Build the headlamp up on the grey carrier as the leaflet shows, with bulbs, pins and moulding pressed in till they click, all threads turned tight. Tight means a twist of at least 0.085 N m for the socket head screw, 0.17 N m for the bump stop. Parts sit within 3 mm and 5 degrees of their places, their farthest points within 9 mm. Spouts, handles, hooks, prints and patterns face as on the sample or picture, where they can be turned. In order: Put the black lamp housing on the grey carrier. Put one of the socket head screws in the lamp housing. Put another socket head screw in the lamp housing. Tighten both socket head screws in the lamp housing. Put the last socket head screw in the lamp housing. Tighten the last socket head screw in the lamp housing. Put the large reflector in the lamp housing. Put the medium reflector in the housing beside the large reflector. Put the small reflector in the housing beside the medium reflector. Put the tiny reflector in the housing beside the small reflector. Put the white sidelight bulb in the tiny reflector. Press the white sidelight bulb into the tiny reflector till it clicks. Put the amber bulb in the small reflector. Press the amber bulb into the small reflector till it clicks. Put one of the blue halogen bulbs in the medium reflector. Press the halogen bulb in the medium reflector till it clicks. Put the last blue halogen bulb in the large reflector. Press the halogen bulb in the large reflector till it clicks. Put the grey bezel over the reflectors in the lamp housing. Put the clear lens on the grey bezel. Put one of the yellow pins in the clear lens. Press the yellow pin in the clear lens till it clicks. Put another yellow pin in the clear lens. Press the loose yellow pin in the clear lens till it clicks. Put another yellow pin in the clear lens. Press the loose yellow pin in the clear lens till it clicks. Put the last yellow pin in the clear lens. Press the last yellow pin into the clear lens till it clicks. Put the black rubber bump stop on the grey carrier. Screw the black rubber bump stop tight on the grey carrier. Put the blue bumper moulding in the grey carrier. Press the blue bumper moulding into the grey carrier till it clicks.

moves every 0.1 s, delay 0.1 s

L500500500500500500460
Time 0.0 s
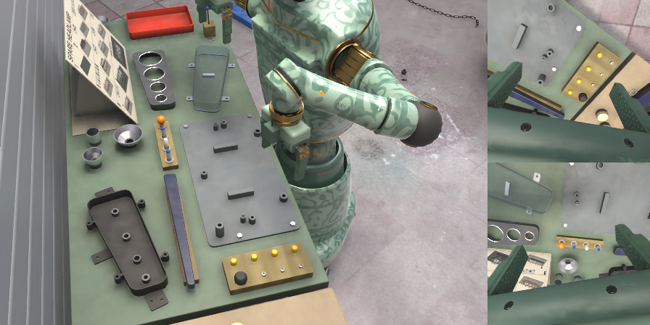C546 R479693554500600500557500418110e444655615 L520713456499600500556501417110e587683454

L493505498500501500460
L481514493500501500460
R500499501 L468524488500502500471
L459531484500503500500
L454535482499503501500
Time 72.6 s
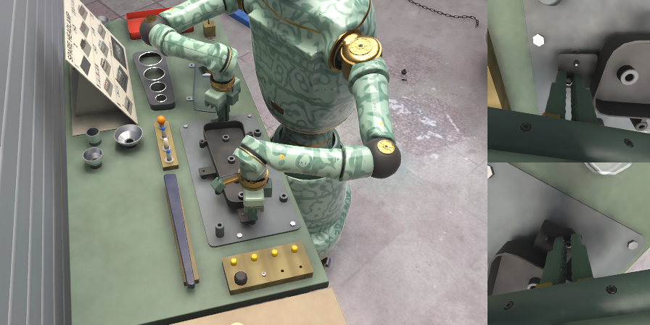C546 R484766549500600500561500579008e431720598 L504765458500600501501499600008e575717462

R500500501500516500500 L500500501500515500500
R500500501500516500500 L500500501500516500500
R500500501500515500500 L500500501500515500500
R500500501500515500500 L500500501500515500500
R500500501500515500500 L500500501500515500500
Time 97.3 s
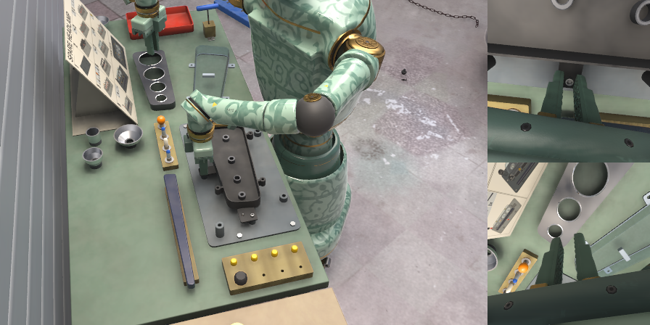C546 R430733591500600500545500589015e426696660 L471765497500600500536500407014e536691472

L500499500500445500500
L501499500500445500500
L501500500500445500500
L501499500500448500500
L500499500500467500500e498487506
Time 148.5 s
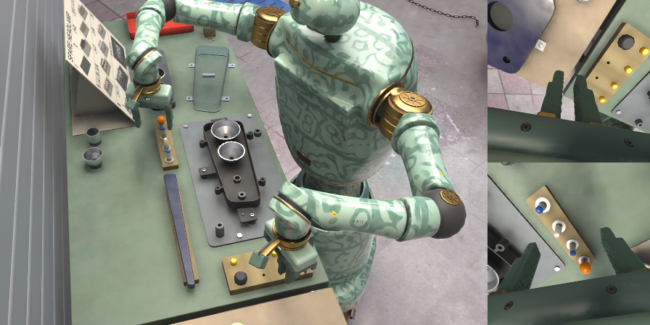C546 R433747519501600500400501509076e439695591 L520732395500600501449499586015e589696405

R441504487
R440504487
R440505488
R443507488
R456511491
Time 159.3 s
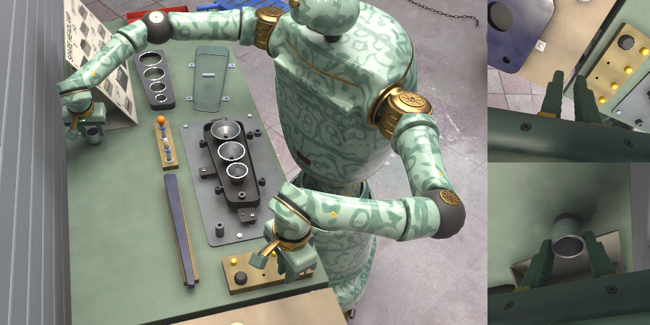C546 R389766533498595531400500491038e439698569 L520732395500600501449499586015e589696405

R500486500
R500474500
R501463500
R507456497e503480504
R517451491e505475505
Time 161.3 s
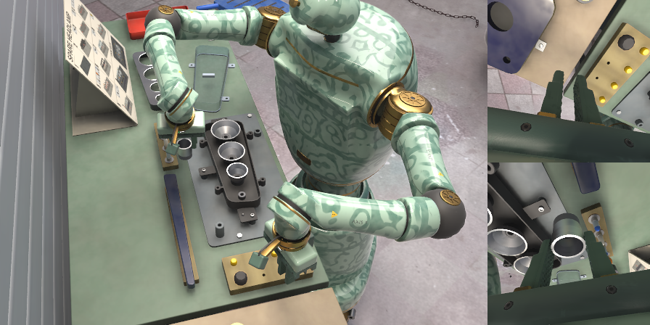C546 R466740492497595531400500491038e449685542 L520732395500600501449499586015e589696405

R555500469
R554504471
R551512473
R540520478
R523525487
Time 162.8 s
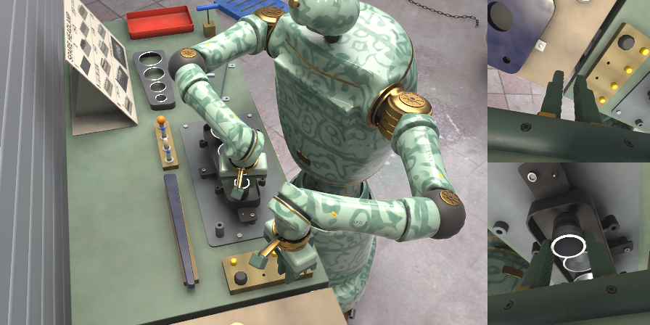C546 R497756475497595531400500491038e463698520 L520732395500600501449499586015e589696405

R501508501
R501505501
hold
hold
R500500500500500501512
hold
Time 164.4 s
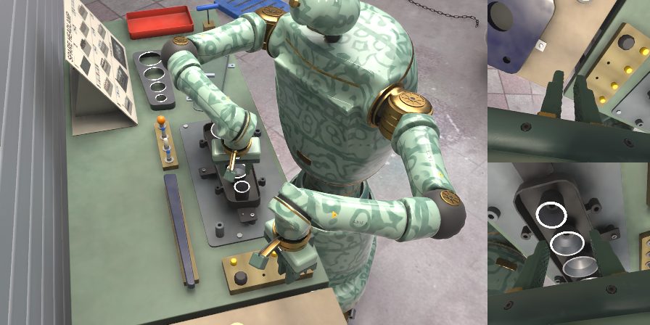C546 R489746483497597525400499491050e452692535 L520732395500600501449499586015e589696405

R454500542494500499500
R454500543493500500500
R454500543493500500500
R455500543493500500500
R455501542494500500500
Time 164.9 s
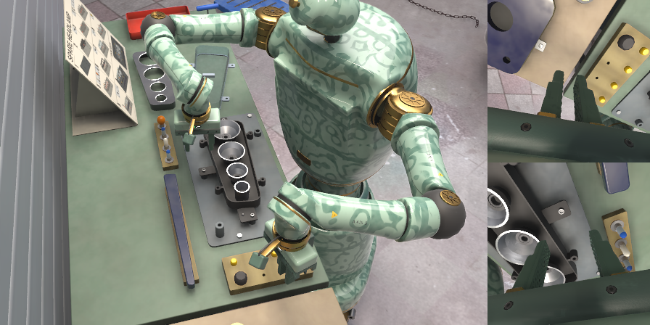C546 R465746504499599512400500491050e439694568 L520732395500600501449499586015e589696405

R455503542494500500500
R458507539494500500500
R469514529495500500500
R482518517497500500500
R492513507
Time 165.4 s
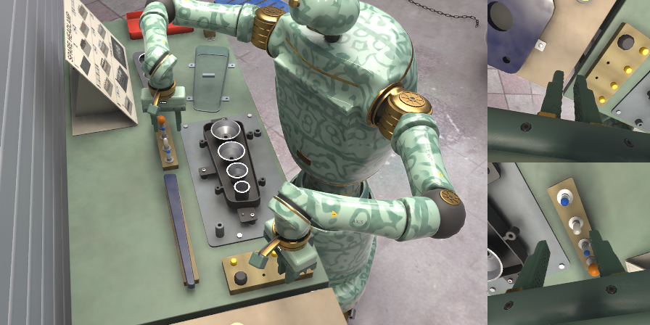C546 R445751522500600501400500491050e440699594 L520732395500600501449499586015e589696405

hold
hold
hold
R502511499499500500478
R502522499
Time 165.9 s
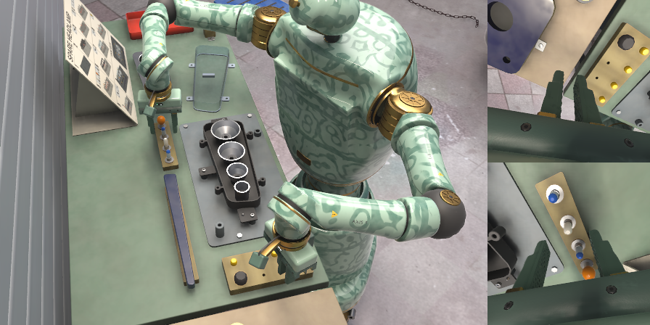C546 R444754522500600500400500491045e440700595 L520732395500600501449499586015e589696405

R501523500
R500515500
R501507500
R501502500
hold
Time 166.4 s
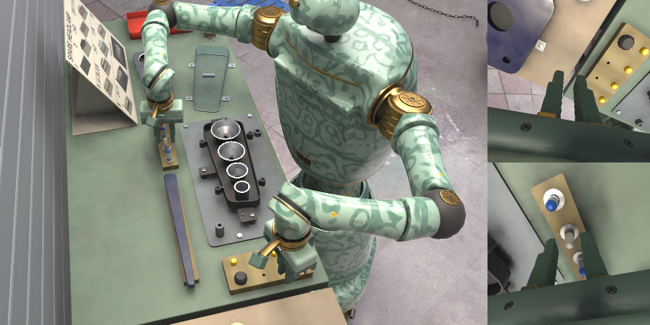C546 R444762522500600500400500491028e440704595 L520732395500600501449499586015e589696405

hold
R500499501500500500472
hold
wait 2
R501498500
R501491500
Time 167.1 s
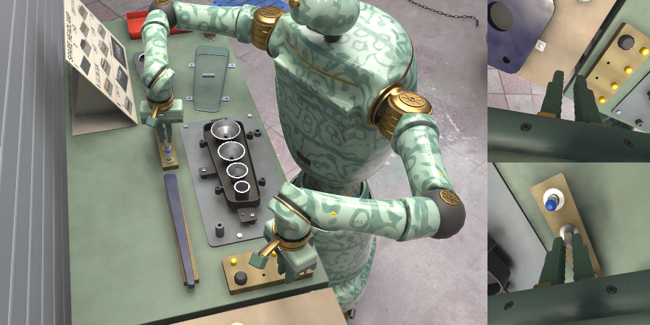C546 R444762522500600500400500491010e440704595 L520732395500600501449499586015e589696405

R501482500
R501472500
R502466499
R509458492
R519455483
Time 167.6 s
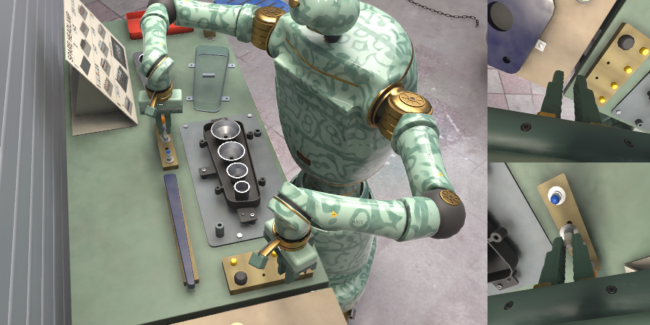C546 R444749522500600500400500491010e440697593 L520732395500600501449499586015e589696405

R531465471500500500500
R540481463
R545493459
R546498459
R546501459
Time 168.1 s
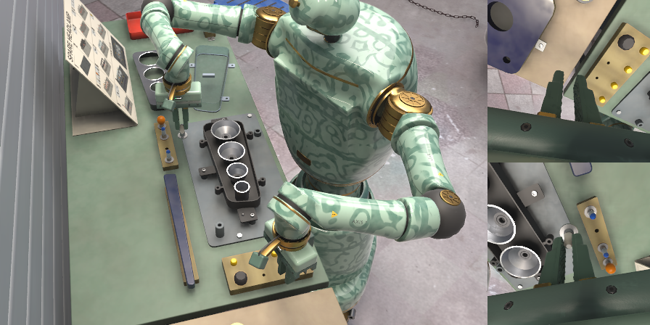C546 R460737507499600500400499491010e439691576 L520732395500600501449499586015e589696405

R546501458
R546501457
R545501458
R545504459
R542508462e524509452
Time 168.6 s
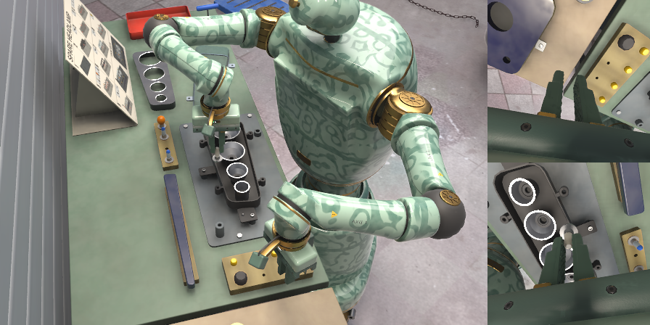C546 R487737484499600500400499491010e448691541 L520732395500600501449499586015e589696405

R530515472
R517519484
R507514494
R502505498
hold
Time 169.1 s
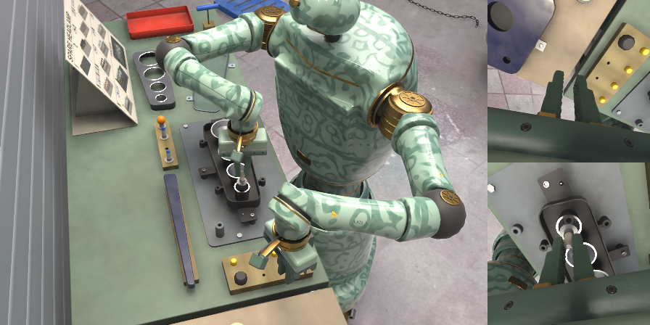C546 R498744474500600500400500491010e454696531 L520732395500600501449499586015e589696405

hold
R500508501
R499515501
R499518501
R500517501
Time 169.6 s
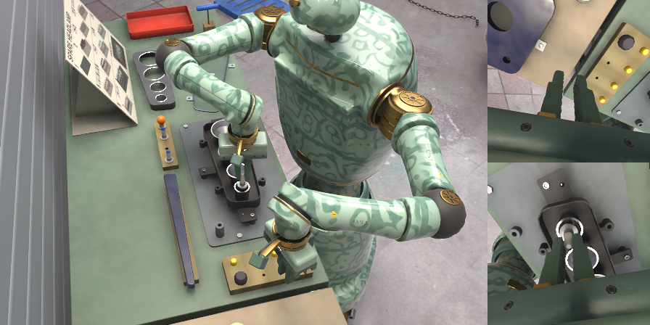C546 R498748474500600500400500491010e453699531 L520732395500600501449499586015e589696405

R501513501
R500510501
R500508500
R500507500
R500504500
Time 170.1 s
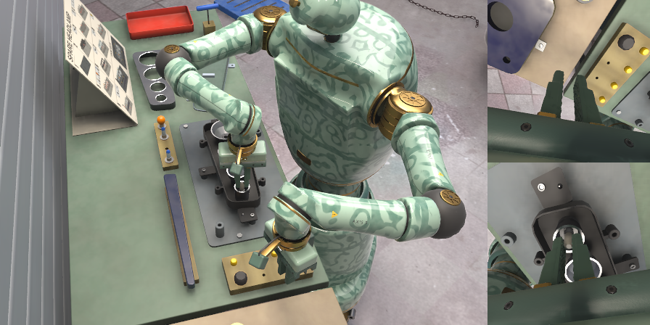C546 R498754474500600500400500491010e453703531 L520732395500600501449499586015e589696405

hold
hold
R501501501500500500510
R501501501500500500508
hold
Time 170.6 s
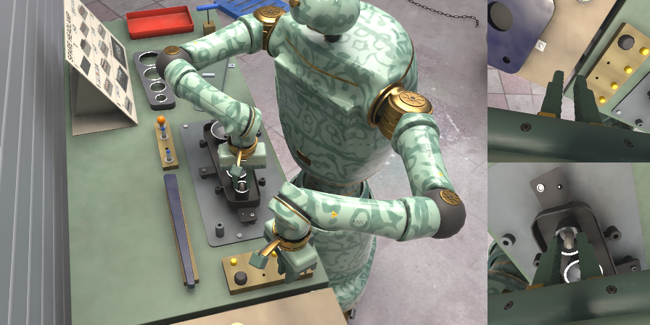C546 R498755474500600500400500491019e453703531 L520732395500600501449499586015e589696405

hold
R500497500
R500494500
R500491500
R500491501
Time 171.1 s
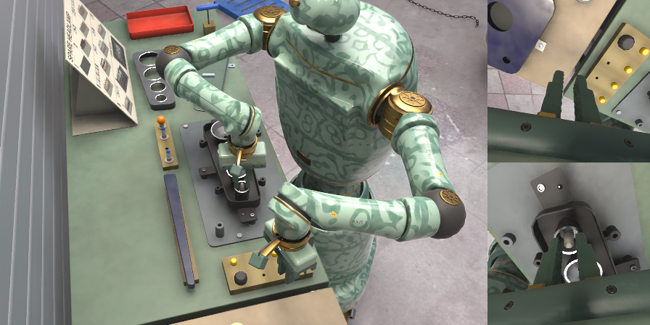C546 R498754474500600500400500491018e453702531 L520732395500600501449499586015e589696405

R500494501
hold
R501499500
hold
hold
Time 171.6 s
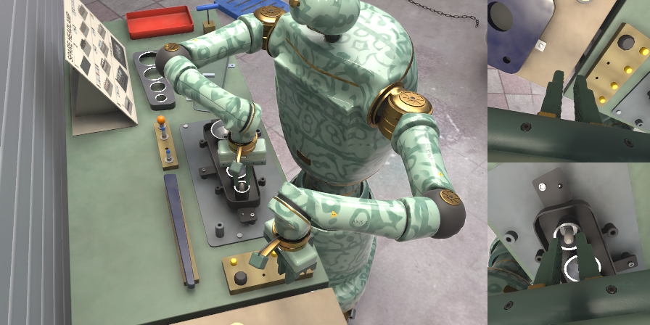C546 R498752474500600500400500491018e453701531 L520732395500600501449499586015e589696405

R500499501500500500482
hold
hold
hold
R500501500
R500503500
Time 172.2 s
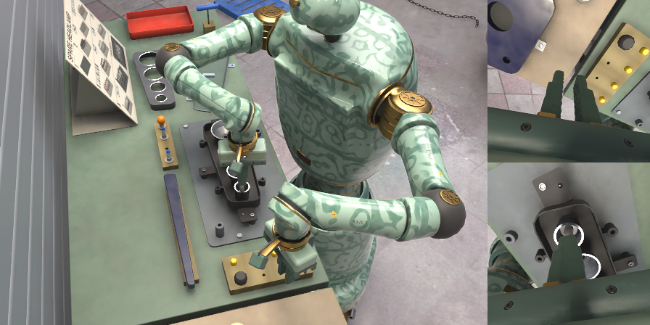C546 R498752474500600500400500491000e453701531 L520732395500600501449499586015e589696405

R501504500
R501502501
hold
hold
hold
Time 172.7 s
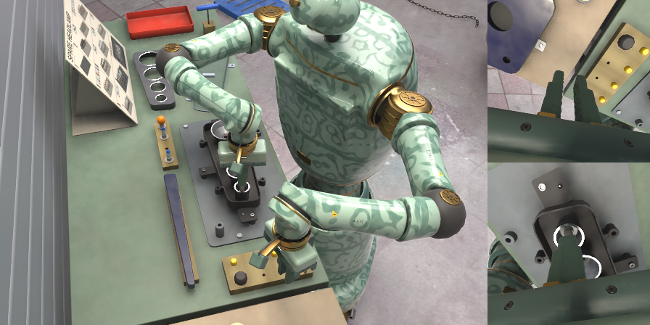C546 R498752474500600500400500491000e453701531 L520732395500600501449499586015e589696405

R500505501
R500509501
R500512501
R500515501
hold
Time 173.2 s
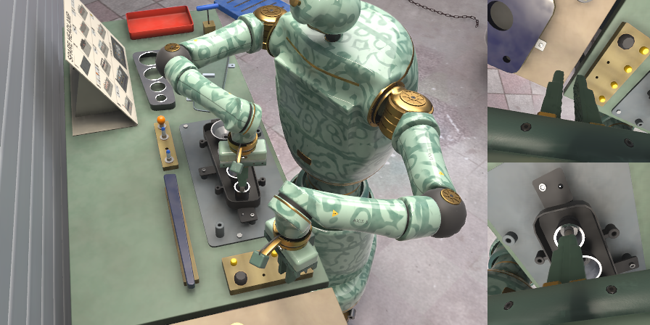C546 R498753474500600499400500491000e453701531 L520732395500600501449499586015e589696405

R499514501
R500508501
R500502501
R500501501
hold
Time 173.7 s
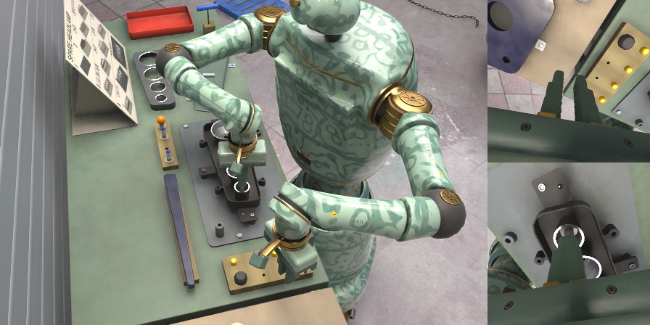C546 R498753474500600500400500491000e453701531 L520733395500600501449499586015e589696405

hold
hold
R499488503500500500540
R494477508500500500540
R482478523500500500524e486491523
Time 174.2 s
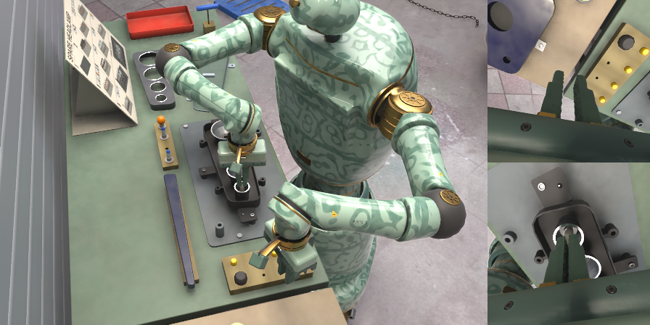C546 R497750475500600500400500491034e452698533 L520732394500600501449499586015e589696405

R470487538e477496541
R462495547e474498553
R460498549e477499559
R461500549
R461500550
